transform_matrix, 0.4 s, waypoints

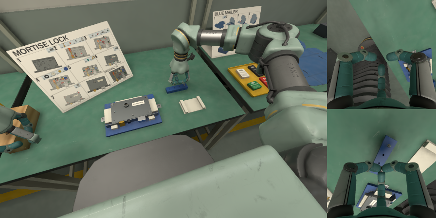R 555 -240 58, 1 0 -100, -100 9 -1, 5, tips 0 -11 132, 9 5 131, -10 5 132. L 348 327 170, 0 0 -100, 100 4 0, 25, tips 0 21 132, 18 -10 133, -18 -10 133. Base. Camera 95 -21 537, 54 -17 -82, -29 -96 0
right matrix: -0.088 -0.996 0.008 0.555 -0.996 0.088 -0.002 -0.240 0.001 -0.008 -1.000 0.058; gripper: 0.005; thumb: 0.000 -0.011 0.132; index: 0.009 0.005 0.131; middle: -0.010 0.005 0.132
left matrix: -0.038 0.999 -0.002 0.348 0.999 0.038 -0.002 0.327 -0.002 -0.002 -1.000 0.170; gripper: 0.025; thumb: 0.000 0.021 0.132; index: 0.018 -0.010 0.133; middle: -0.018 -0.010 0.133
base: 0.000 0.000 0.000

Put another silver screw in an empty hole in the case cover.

right matrix: 0.346 -0.938 -0.003 0.531 -0.938 -0.346 0.000 -0.110 -0.001 0.003 -1.000 0.075; gripper: 0.000; thumb: 0.000 -0.008 0.130; index: 0.006 0.003 0.130; middle: -0.006 0.004 0.130
left matrix: -0.039 0.999 -0.007 0.347 0.999 0.039 0.013 0.328 0.013 -0.007 -1.000 0.170; gripper: 0.024; middle: -0.017 -0.009 0.133
base: 0.000 0.000 0.001
